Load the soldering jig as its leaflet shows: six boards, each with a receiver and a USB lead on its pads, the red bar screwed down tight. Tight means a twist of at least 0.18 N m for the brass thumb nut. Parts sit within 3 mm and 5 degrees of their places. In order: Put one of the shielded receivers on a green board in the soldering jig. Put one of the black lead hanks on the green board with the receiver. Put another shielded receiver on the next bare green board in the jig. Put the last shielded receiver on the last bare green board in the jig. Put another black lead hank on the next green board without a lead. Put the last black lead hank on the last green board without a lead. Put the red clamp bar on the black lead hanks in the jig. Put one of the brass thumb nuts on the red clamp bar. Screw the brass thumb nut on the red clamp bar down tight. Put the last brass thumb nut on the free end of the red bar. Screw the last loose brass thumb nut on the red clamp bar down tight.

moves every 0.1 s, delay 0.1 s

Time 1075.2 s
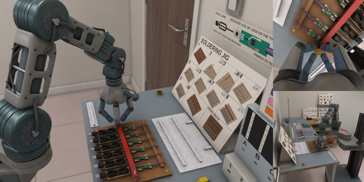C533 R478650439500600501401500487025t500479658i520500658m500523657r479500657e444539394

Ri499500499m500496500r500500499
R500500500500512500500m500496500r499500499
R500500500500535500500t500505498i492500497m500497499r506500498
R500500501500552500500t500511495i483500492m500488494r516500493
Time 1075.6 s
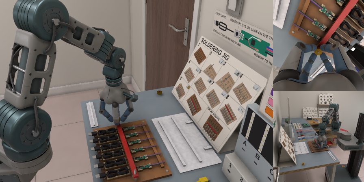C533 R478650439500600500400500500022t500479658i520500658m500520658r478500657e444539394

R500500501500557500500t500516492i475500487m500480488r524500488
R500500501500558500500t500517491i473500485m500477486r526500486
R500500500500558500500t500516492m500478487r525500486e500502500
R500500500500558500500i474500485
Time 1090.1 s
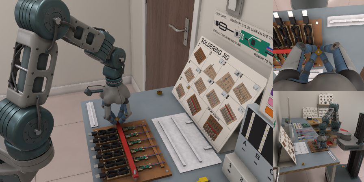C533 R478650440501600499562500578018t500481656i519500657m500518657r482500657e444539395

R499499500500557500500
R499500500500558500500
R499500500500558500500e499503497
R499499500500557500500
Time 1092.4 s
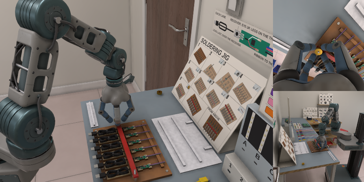C533 R478650440499600500514500401030t500475657i525500657m500525657r475500658e445539395

R500500500500455500500
R500500500500444500500
R500499500500442500500m500501501
R500499500500442500500
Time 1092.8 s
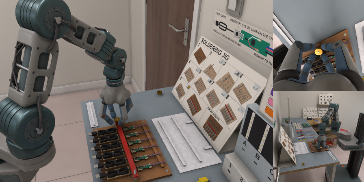C533 R478650439499600500564500423033t500474657i526500657m500526657r474500658e445539396

R500500500500443500500t500499500
R500500500500443500500
R500500500500442500500
R500500500500442500500
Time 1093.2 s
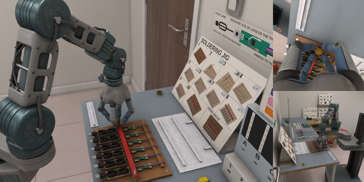C533 R478650439500600500599500487034t500474657i526500657m500527658r474500658e444539396

R500500500500442500500
R500500500500442500500e499502498
R500500500500443500500
R500500500500443500500
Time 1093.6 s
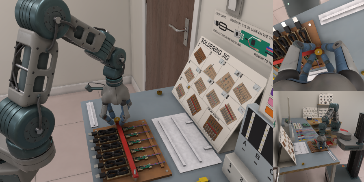C533 R478650440500600500574500567035t500473657i526500657m500527658r474500658e444539395

R500500500500442500500
R500500500500442500500
R500499500500443500500
R500499500500443499500
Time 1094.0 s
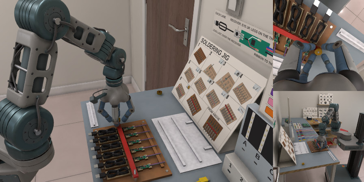C533 R478650439500600500498500600035t500473657i526500657m500527658r474500658e444539395

R500500500500442499500
R499500500500442500500
R500500500500442500500
R500500500500443500500e499503497
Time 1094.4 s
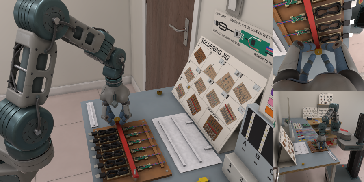C533 R478650440500600500417500556035t500473657i526500657m500527658r474500658e444539395

R500500500500447500500
R500500499500466499500
R500500500500487499500
hold
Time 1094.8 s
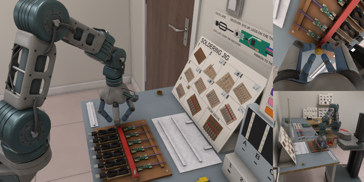C533 R478650440500600500400500491035t500473657i526500657m500527658r474500658e444540394

hold
Rt500504501i496500501m500494500r506500500
hold
Rt500505500i495500500m500494500r506500500
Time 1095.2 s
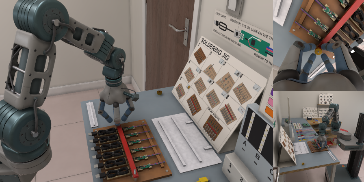C533 R478650440500600500401501486030t500475658i524500658m500524658r476500658e444540394

Rt500506500i494500500m500494500r506500500
Rt500506500i494500500m500494500r506500500
Rt500501499i498500499m500498499r502500499
Rt500507496i490500494m500490494r511500494
Rt500513493i481500489m500481489r520500489
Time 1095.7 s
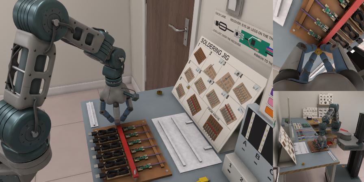C533 R478650440501600501401501486021t500480659i520500659m500520659r480500659e444540394

R500500500500504500500t500517491i476500486m500475486r525500485
R500499500500524500500
R500499500500545500500t500515492m500477487
R500499500500556500500
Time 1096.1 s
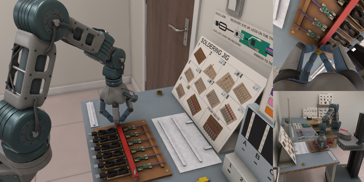C533 R478650440501600500400501493018t500481657i519500657m500518657r482500657e444540394

R500499499500558500500
R500499499500558500500
R500499499500558501500
R500499499500558501500
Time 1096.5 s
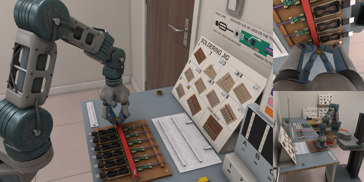C533 R478650440501600500434501575018t500481657i519500657m500518657r482500657e444539395

R499499499500558500500
R499499499500558500500e499502498
R499499499500557500500
R499499499500557500500
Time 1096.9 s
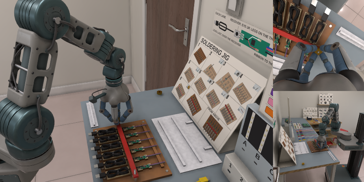C533 R478650440501600500513500599018t500481657i519500657m500518657r482500657e444539395

R499499500500558501500
R499499500500558501500
R499499500500558500500
R499499500500558500500
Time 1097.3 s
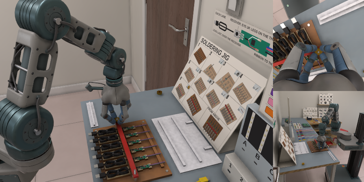C533 R478650440500600500584500555018t500481657i519500657m500518657r482500657e444539395

R499499500501557500500
R499499500500557500500
R499499500500558500500e499501498
R499499500500558500500
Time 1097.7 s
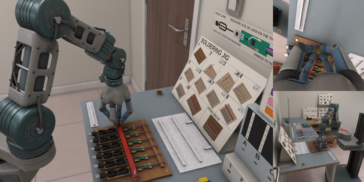C533 R478650439500600500599500484018t500481657i519500657m500518657r482500657e445539396

R499499500501558500500
R499500500501558500500
R499499500500553500500
R500499500500534500500
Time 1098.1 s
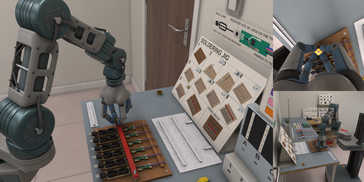C533 R478650439500600500542500409018t500481657i519500657m500518657r482500657e444539395

hold
hold
hold
hold
hold
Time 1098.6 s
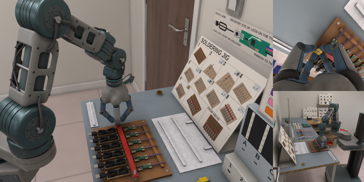C533 R478650439500600500514500401018t500481657i519500657m500518657r482500657e445539396

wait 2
Rt500507497i488500494m500487494r513500494
Rt500501500i501500500m500501500r501500500
Rt500498500i502500500m500502500r498500500
R500499500t500496500i504500500m500504500r496500500
Rt500494499i505500499m500506499r493500499
Rt500495500i505500500m500506500
Ri503500500m500504500
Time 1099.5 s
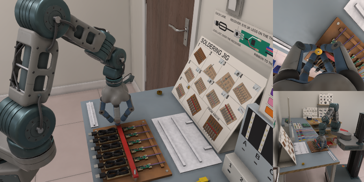C533 R478650439500600500514500401025t500477657i523500657m500522658r478500658e444538395

hold
R500500500500488500500
R500500500500465500500
R500500500500448500500
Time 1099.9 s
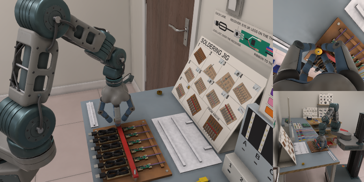C533 R478650439500600500520500402034t500474657i526500657m500527658r473500657e444538395

R500500500500443500500
R500499500500442500500
R500499500500442500500
R500500500500442500500
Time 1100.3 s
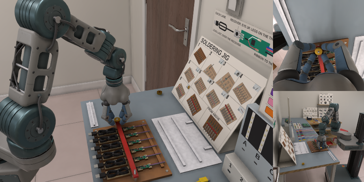C533 R478650440500600500585500447034t500474657i526500657m500527658r473500657e444539395

R500500500499443500500e499502499
R500500500499443500500
R499500500500442500500
R500500500500442500500
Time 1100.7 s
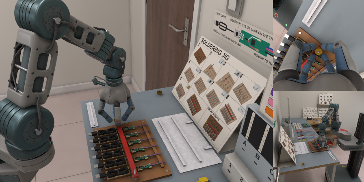C533 R478650439500600499596500529034t500474657i526500657m500527658r473500657e444539395

R500500500500442500500
R500500500500443500500
R500500500500443500500
R500500500500442500500
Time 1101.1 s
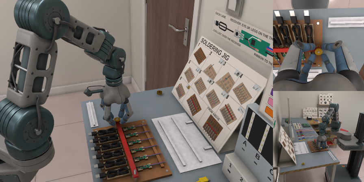C533 R478650439500600500541500591034t500474657i526500657m500527658r473500657e444539395

R500500500500442500500
R500500500500443500500
R500499500500443499500e498503497
R500499500500442499500
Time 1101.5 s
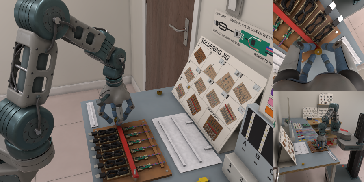C533 R478650439500600500458500591034t500474657i526500657m500527658r473500657e444539395

R499500500500442500500
R500500501500442500500
R500500500500443500500
R500499499500455499500
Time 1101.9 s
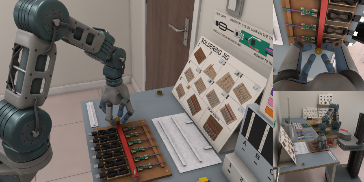C533 R478650440500600500404500527034t500474657i526500657m500527658r473500657e444540394

R500500500500478499500
R500500501500494500500
R500500500
hold
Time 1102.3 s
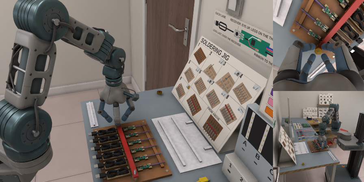C533 R478650440500600500401500487034t500474657i526500657m500527658r473500657e444540394

Rt500504500i496500500m500495500r504500500
hold
Rt500504500i496500500m500495500r504500500
Rt500504500i496500500m500495500r504500500
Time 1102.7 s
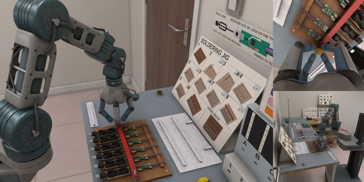C533 R478650439500600500401500487027t500477657i523500657m500523658r476500657e444540394

Rt500504500i496500500m500495500r504500500
Rt500505500i496500500m500495500r504500500
Rt500499500i501500500m500500499r504500500
Rt500505497i492500496m500490495r508500496
Rt500512494i483500491m500481490r516500491
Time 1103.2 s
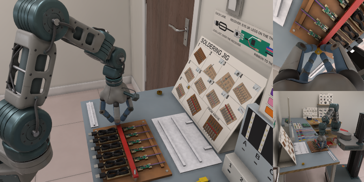C533 R478650440500600500401500487022t500479658i521500658m500520658r480500658e444540394

hold
R500500500500513500500m500483491
R500500500500535500500
R500500500500551500500t500512494i483500491m500481490r516500491
R500500500500556500500t500513494i481500490m500479489r518500490
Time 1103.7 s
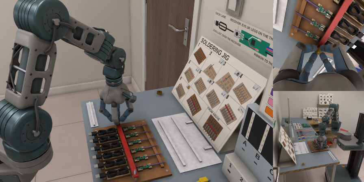C533 R478650440500600500400500501018t500481657i519500657m500518657r481500657e444539394

R500500500500557500500t500515492i478500488m500477487r521500488
R500501500500557500500e500502500
R500501500500557500500
R500501499500557500500
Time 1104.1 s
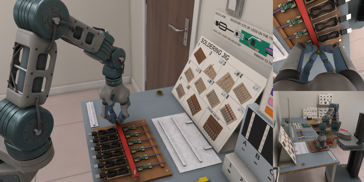C533 R478650440501600500441500581018t500481656i518500656m500518657r482500656e444539395

R500501500500557501500
R500501500500557501500
R500501499500557500500
R499501499500557500500
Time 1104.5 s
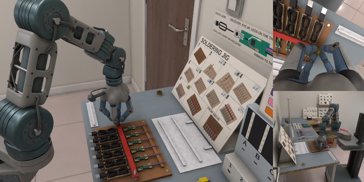C533 R478650440500600500521500598018t500481656i518500656m500518657r482500656e444539395

R499501499500557500500
R499502500500557501500e501503499
R499502500500557500500t500514493m500476486
R499502499500557500500
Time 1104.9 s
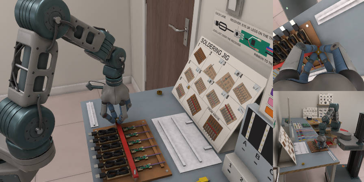C533 R478650440500600499587500549018t500482656i518500656m500518657r482500656e444539395

R499502500500544500500
R499502500500522500500
hold
hold
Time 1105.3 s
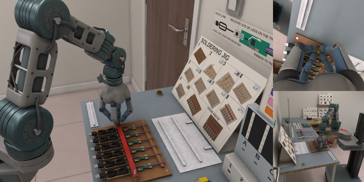C533 R478650440500600499600500490018t500482656i518500656m500518657r482500656e444539395

R499502500500511501500
R499502500501520501500
R499502500500515500500
hold
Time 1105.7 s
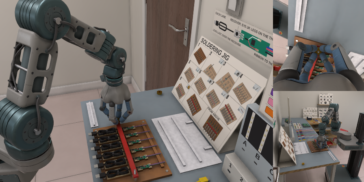C533 R478650440500600500597500476018t500482656i518500656m500518657r482500656e444539395

hold
R499502500500511500500
R499502500500520500500
R499502500500515500500
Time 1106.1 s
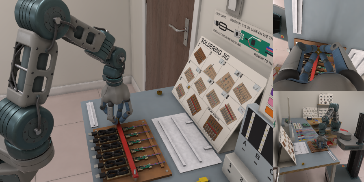C533 R478650440500600500594500466018t500482656i518500656m500518657r482500656e444539395

R499502500500506501500
R499505499t500507497i489500494m500484491r512500494
Ri488500493m500486492r512500493
Rt500507497i487500493m500485492r513500493
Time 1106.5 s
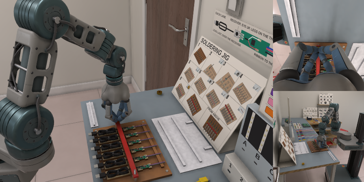C533 R478649440500600500589500454007t500487654i513500654m500512654r486500654e444539395

Rt500504498i492500495m500490494r509500495
Rt500495501i502500500m500502499r498500500
Rt500488503i512500503m500512503r489500503
R499505499500500500500t500487504i514500504m500514504r487500504
Rt500486505i516500505m500516505r485500505
Rt500495501i509500502m500510502r484500505
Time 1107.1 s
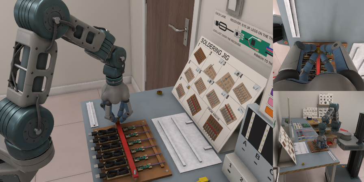C533 R478649440500600500588500453028t500475657i523500656m500523657r484500653e444539395

R499504499t500499499i502500500m500503500r482500506
R500501500500498500500i499500500m500499500r495500502
R500500500500482500500t500501500m500498500r502500500
R500500500500460500500r505500499
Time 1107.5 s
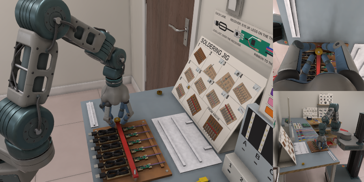C533 R478650439500600500590500457036t500473657i527500658m500528658r469500659e444539395

R500500500500448500500
R500500500500445500500
R500500500500445500500
R500500500500445500500
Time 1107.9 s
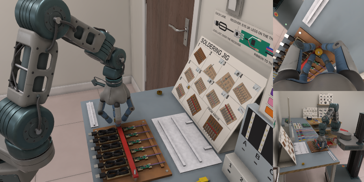C533 R478650439500600500595500530035t500473657i527500658m500527658r473500658e444539395

R500500500500445500500
R500501500500445500500e499502498
R500501500500445500500
R499500500500445500500
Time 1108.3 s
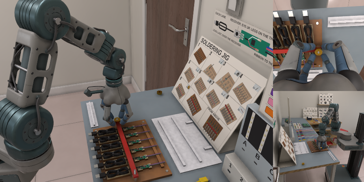C533 R478651439500600500543500590035t500473657i527500658m500527658r473500658e444539395

R500500500500445500500
R500500500500447500500
R500500500500464499500
R500500500500485499500
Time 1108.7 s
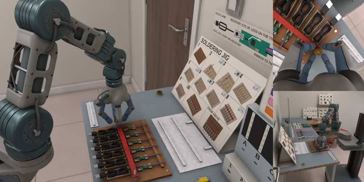C533 R478651439500600500474500597035t500473657i527500658m500527658r473500658e444539395

hold
R500500500
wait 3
R500501500
hold
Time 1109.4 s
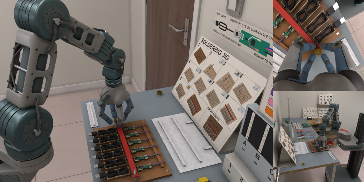C533 R478651440501600500462500592035t500473657i527500658m500527658r473500658e444539395

hold
Rt500504500i496500500m500495500r504500500
Rt500505500i494500500m500494500r505500500
Rt500505500m500494500r505500500
